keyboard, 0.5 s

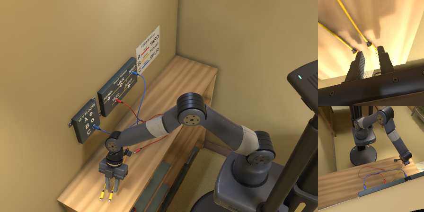R -193 1190 655, -13 92 -38, 93 -2 -36, 28. Base. Camera 1235, 0 73 69, 100 0 0

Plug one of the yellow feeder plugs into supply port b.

> a1 f18 s10
